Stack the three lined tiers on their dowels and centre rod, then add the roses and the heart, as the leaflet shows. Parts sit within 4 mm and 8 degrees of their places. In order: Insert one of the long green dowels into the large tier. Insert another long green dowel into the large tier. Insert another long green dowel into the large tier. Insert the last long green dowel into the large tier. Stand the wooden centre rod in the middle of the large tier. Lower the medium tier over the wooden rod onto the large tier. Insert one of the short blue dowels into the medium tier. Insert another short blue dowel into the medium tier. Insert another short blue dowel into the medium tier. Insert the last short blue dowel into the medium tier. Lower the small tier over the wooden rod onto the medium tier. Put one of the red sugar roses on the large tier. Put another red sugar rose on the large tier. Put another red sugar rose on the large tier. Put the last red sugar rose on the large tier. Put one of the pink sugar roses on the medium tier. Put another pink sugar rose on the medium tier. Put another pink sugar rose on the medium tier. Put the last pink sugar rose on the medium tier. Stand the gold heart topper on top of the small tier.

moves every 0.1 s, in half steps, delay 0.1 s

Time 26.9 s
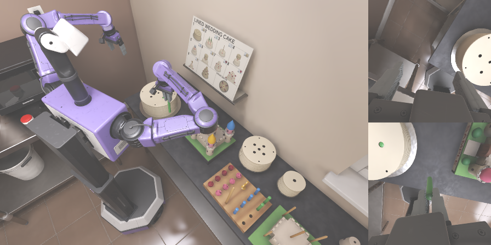C552 R474702449505600505588498453013e521658379 L395682535507599512585500447094e330610473

R397504637504502501500e430490654
R399506638e416494643
R403508631e408502630
R411512621e408504609
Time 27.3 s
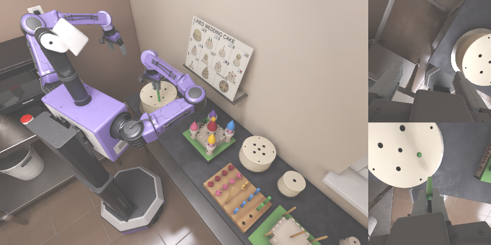C552 R457703472504600505588499453013e510655406 L395682535507599512585500447094e330610473

R433516590e426512579
R458518558e451512549
R481514527e479510520
Re491506510
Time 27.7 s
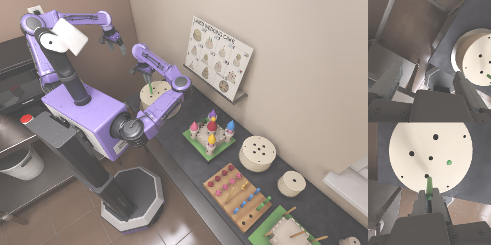C552 R444705489504600506588499453013e496657421 L394682536507599512585500447094e330610473

hold
hold
hold
R499512497501500498500
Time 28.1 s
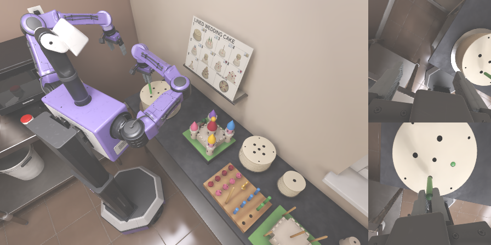C552 R443706490504600507588500452013e495657422 L395682535507599512585500447094e330610473

R496522492503500497500
R497532491
R496532492
R499536496501502498500e504524499
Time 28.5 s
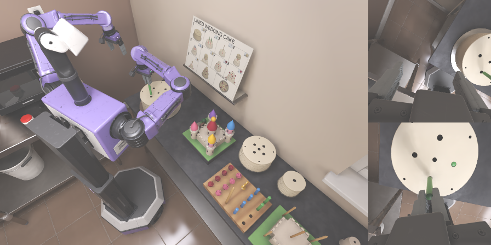C552 R443709489505600508588499453013e496658422 L395682535507599512585500447094e330610473

R501540498
R500558500
R502586501500500500500e501548503
R501602503e500560500
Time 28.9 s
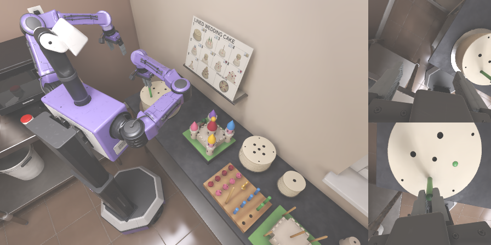C552 R443715489506599508588498452013e496662422 L394682535507599512585500447094e330609474

R502596501e500558500
R501580498e498550499
R499562497
R500536500
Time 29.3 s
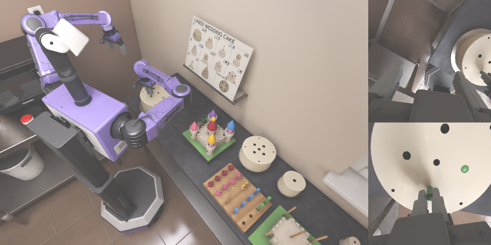C552 R443732489506599508588499452013e496672422 L395682535507599512585500447094e330610473

R500518500
hold
hold
hold
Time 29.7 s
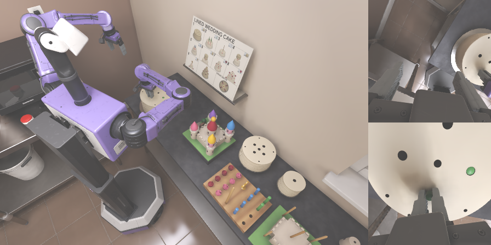C552 R443736489506599508588499452012e496674422 L395682535507599512585500447094e330609474

R500498500500500500513
hold
hold
hold
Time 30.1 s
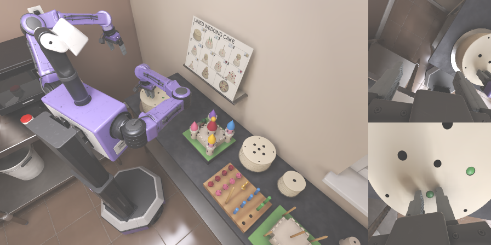C552 R443736489506599508588499452025e496674422 L395682535507599512585500447094e330609474

hold
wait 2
R504484495
R513468487500500500503
R536448461e541474465
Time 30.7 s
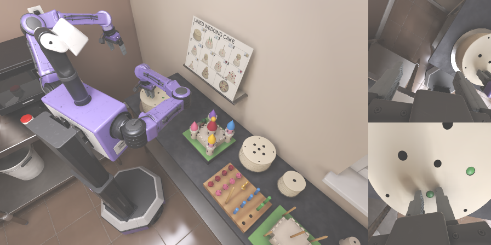C552 R443736489506599508588499452025e496674422 L395682535507599512585500447094e330609474

R562442432500502500503e567466435
R588442402499504502500e588468402
R602450384497504501503e592470376
R607454375497504501500e584474361
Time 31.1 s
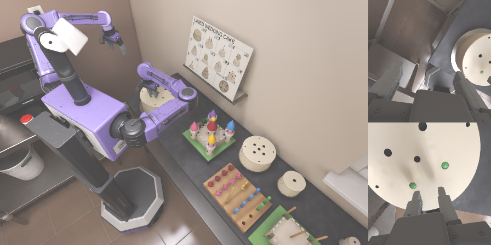C552 R451727480506599509587499451031e506669413 L394682535507599512585500447094e330610474

R609460371498504499500e571480351
R607462370498504499500e558488338
R605462368497504501500e540490328
R602462367e524492321
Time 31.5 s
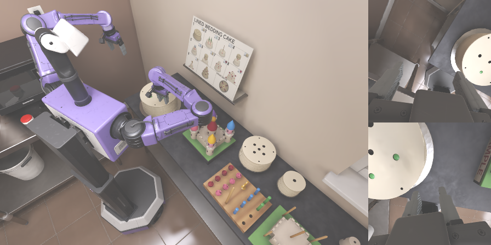C552 R470719458506599509586500449034e519665388 L395682535507599512585500447094e330610473

R602462365497504501500e505498315
R598460364e483500312
R597462361
R595464362
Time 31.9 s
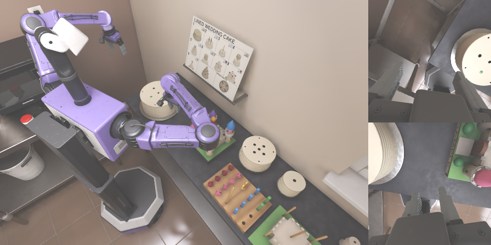C552 R487713436505600509585501448034e522665356 L395682535507599512585500447094e330609474

R593464362498502499500
R593468360
R596472359
R598478359
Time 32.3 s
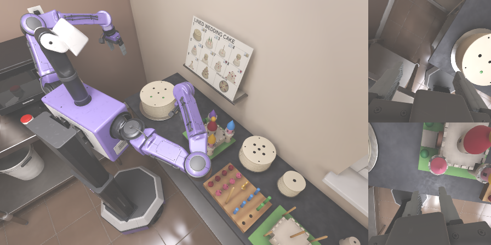C552 R504706413505599509585500447034e510667326 L395682535507599512585500447094e330610474

R600484360
R602494360
R603502361
R605512362
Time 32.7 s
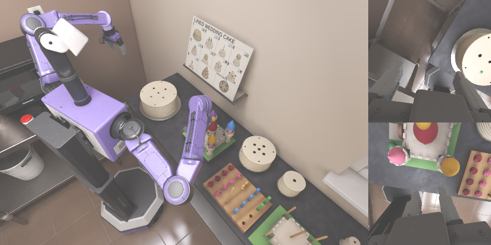C552 R520703389505599509585501447034e493673308 L395682535507599512585500447094e330610474

R609520365
R610528367
R611534370
R612542374e499538508
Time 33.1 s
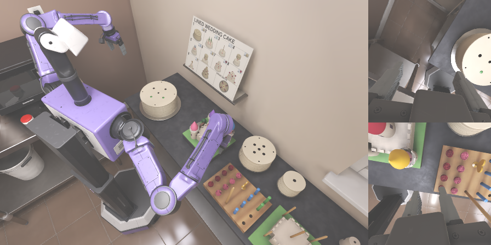C552 R539706367505600509585501447034e483678303 L395682535507599512585500447094e330610474

R613548377e513542517
R614552379
R614556381
R613560385
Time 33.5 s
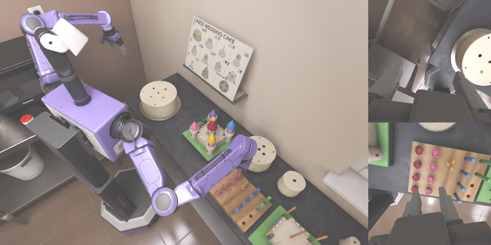C552 R558713346504600509585501447034e484684305 L395682535507599512585500447094e330610473

R612566387e555516543
R608572392e563504547
R601574402e567494553
R574566425
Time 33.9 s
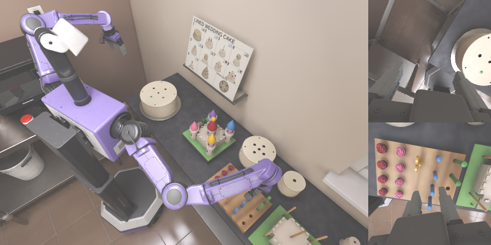C552 R577724327504600509585502447034e493687312 L395682535507599512585500447094e330610473

R547552452
R523532476
hold
hold
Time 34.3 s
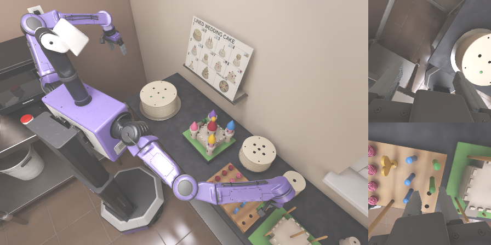C552 R587734317504600508585501447034e501685318 L395682535507599512585500447094e330610473

R501500498
hold
R501502498498500499500
R500512500
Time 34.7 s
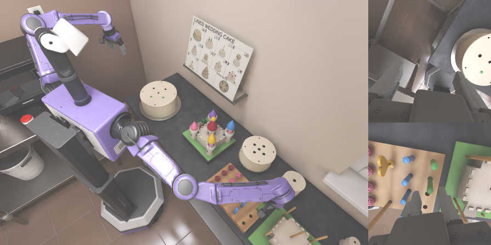C552 R587735317505600508585500447034e501685318 L395682535507599512585500447094e330610473

R500524500
R500534500
R501536498
R501526498
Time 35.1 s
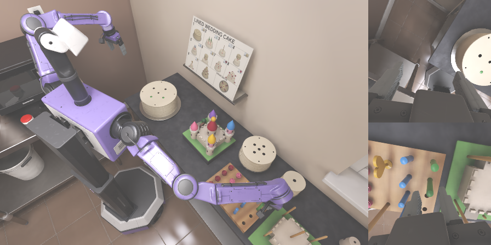C552 R587739317505600507585499447034e501685318 L395682535507599512585500447094e330610473

hold
hold
R497500501500500500486
hold
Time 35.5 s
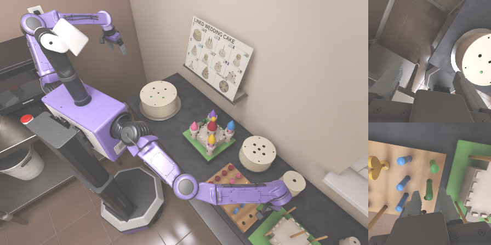C552 R587741316505600507585499447034e501686318 L395682535507599512585500447094e330610473

hold
hold
R500500500500500500480
hold
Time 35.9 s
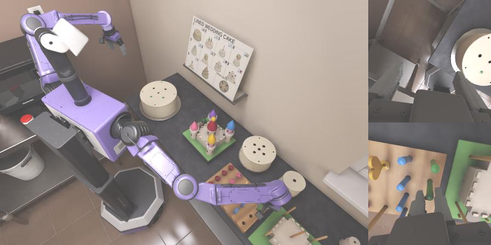C552 R587741316505600507585499447013e501686318 L395682535507599512585500447094e330610473

hold
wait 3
R500480500
R500454500
R494412506e498488493
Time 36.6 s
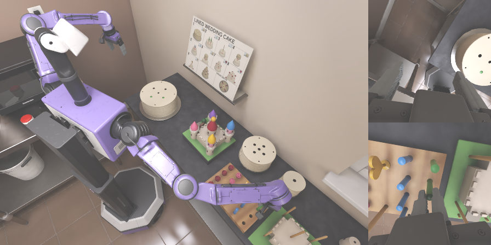C552 R587740316505600507585499447012e501686318 L395682535507599512585500447094e330610473

R482380515e495488490
R459364535
R435370557
R409396580499498502500
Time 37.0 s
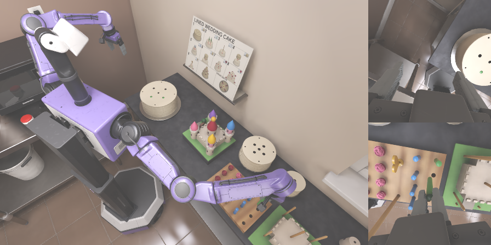C552 R584720320506600507585499447012e499684316 L395682535507599512585500447094e330610473

R394420596
R381448609
R377466614501498503500e443492461
R374482619
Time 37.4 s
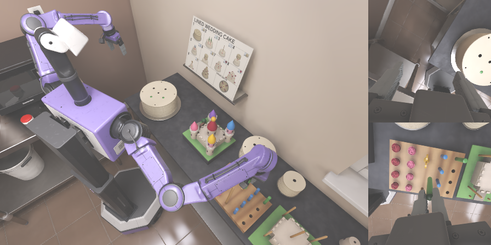C552 R566707336506600506585498447012e490683308 L395682535507599512585500447094e330610473

R375490622
R376496624501498504500
R379498627e490482491
R383498628e508480501
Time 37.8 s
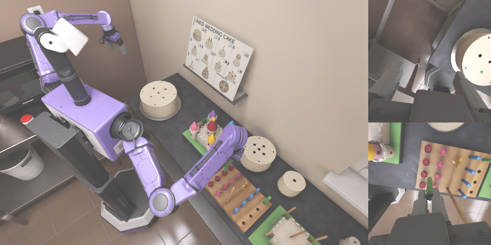C552 R545705356506600506585498448012e482681303 L395682535507599512585500447094e330609474

R386496632503498503500
R388494634
R391492637
R394492640501498503500
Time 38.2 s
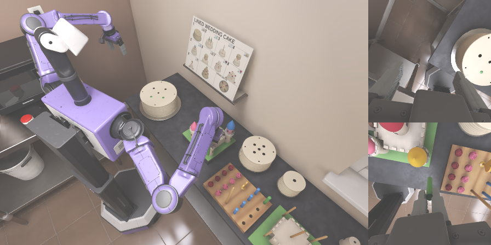C552 R526704378506600506586498449012e485677304 L395682535507599512585500447094e330609474

R400490642
R405490646
R408490649
R414490651502498501500
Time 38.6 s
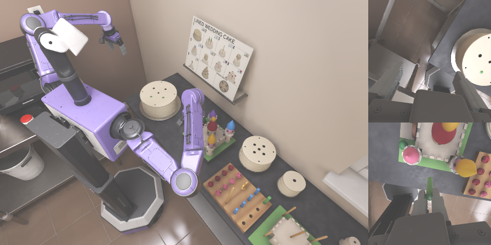C552 R509702402505600506586498450012e501669315 L395682535507599512585500447094e330609474

R417490654
R423492656
R426492659
R430496660
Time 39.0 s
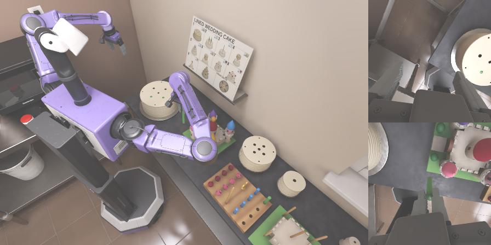C552 R496701428505600506587498450012e518663343 L395682535507599512585500447094e330609473

R432496661e510482686
R435500662504498501500
R437502663
R439504663e456494662
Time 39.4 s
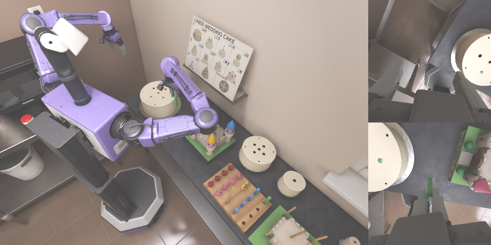C552 R484700455505600506587499451012e522659375 L395682535507599512585500447094e330609473

R441506664502498501500e438494659
R443508664e424502652
R447512664e413508640
R451514659e401514630
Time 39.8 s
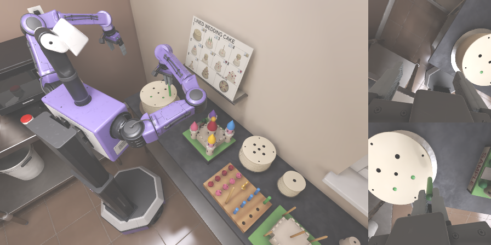C552 R475701483504600506587499452012e512658403 L395682535507599512585500447094e330610473

R455518645e396516614
R465524609e415520580
R477526570
R491518535
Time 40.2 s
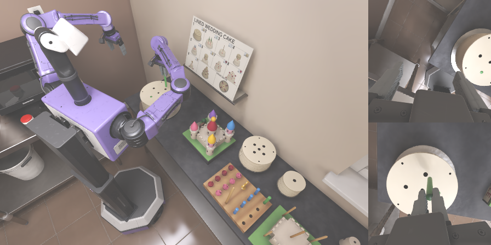C552 R467704506504600506588499452012e495660423 L395682536507599512585500447094e330609473

R498508514503498499500
R501502503
hold
hold
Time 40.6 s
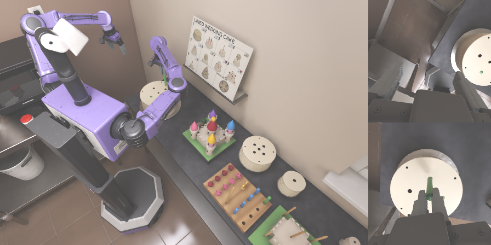C552 R466706508505600507588499452012e491662426 L395682535507599512585500447094e330610473

R497512495
R495522490
R495532490503500499500
R496532492
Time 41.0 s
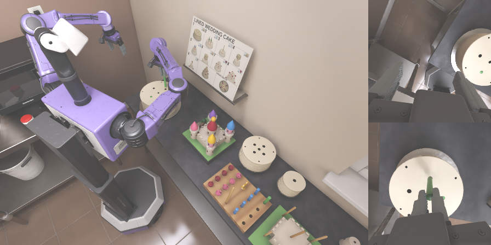C552 R466708507505600507588499452012e492662425 L395682535507599512585500447094e330610473

R499534496
R499540497
R498558499e503536499 Le502500501
R500584500e499546502
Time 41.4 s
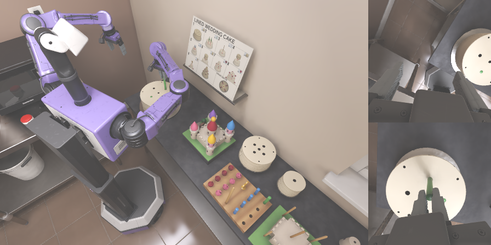C552 R465714507505599509588499452013e494664424 L395682535507599512585500447094e330610474

R501596503e497554501
R502594501e499548497
R501580498e499542496
R499562497e499532496
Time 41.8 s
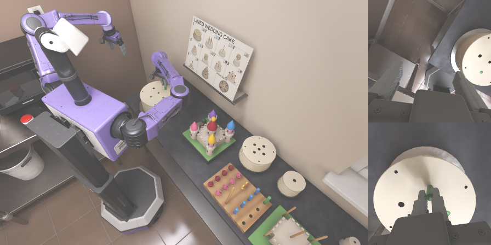C552 R466730507505600508588499452013e493673424 L395682535507599512585500447094e330609473

R500536500
R500518500
hold
hold
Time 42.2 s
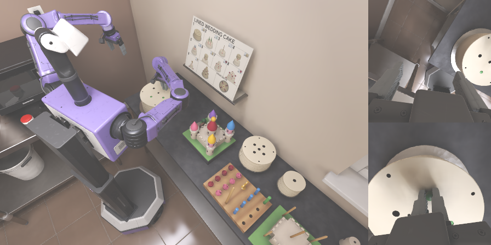C552 R466736507505600508588499452012e493677424 L395682535507599512585500447094e330610473

hold
R500500500500500500513
hold
hold
hold
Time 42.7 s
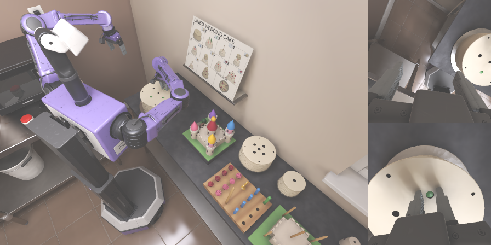C552 R466737507505600508588499452025e493677424 L395682535507599512585500447094e330610473

hold
hold
hold
R502484494
R507468485500500500503
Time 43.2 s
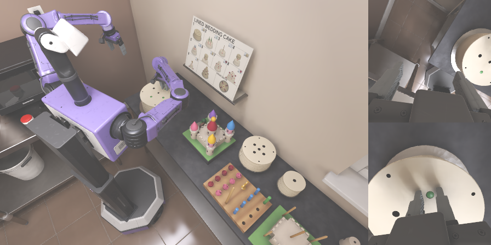C552 R466737507505600508588499452025e493677424 L395682535507599512585500447094e330610473

R524452457e545478464
R543446426500502500503e571476437
R561444394502500501500e591476407
R574446375503500499503e596474384
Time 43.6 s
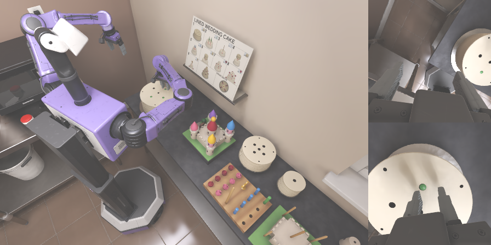C552 R469730501506599508588499452031e499674419 L394682536507599512585500447094e330610473

R579452364e591472367
R580456362e578476361
R578458361500500500500e565478355
R580458362e548484350
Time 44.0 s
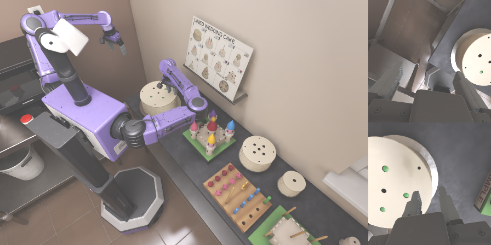C552 R482721479506599511588500452034e515669398 L395682535507599512585500447094e330610473

R580456362501500498500e536488343
R582456362
R583454365501500498500
R583454365
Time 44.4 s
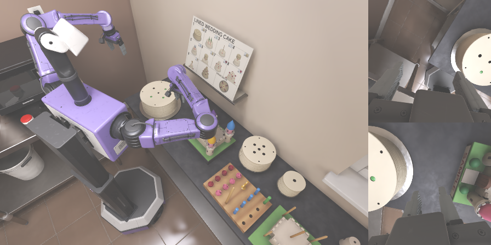C552 R495714456507599512588500453034e522667372 L395682535507599512585500447094e330610473

R585452366503500499500
R585454366
R587456366503500499500
R589460367
